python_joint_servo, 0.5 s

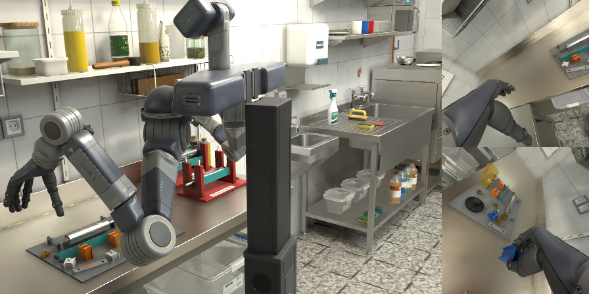R joints 63 51 -41 75 68 -99 -79, 491 -406 221, 14 -11 -98, 41 91 -4, 25, tips 15 28 126, 22 67 128, 4 68 128, -12 74 122, -28 76 109. L joints 107 57 -41 115 80 -108 -11, 282 458 363, 0 0 -100, -100 0 0, 96, tips 15 12 123, 21 -106 124, 4 -106 125, -13 -107 122, -28 -104 102. Torso joints 784. Base. Camera -541 1184 768, 42 -87 -26, -90 -43 -3
right.servo_j([1.098, 0.885, -0.713, 1.307, 1.182, -1.725, -1.372])
right.gripper.move(0.025)
right.move_thumb(0.015, 0.028, 0.126)
right.move_index(0.022, 0.067, 0.128)
right.move_middle(0.004, 0.068, 0.128)
right.move_ring(-0.012, 0.074, 0.122)
right.move_little(-0.028, 0.076, 0.109)
left.servo_j([1.862, 1.001, -0.715, 2.015, 1.390, -1.880, -0.185])
left.gripper.move(0.096)
left.move_thumb(0.015, 0.012, 0.123)
left.move_index(0.021, -0.106, 0.124)
left.move_middle(0.004, -0.106, 0.125)
left.move_ring(-0.013, -0.107, 0.122)
left.move_little(-0.028, -0.104, 0.102)
torso.move(0.784)
base.move(0.000, 0.000, 0.000)

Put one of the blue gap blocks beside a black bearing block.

right.servo_j([1.138, 1.122, -0.674, 0.824, 1.260, -1.880, -1.913])
right.gripper.move(0.010)
right.move_thumb(0.017, 0.047, 0.120)
right.move_index(0.021, 0.056, 0.125)
right.move_middle(0.004, 0.063, 0.127)
left.servo_j([1.863, 1.000, -0.714, 2.015, 1.390, -1.881, -0.186])
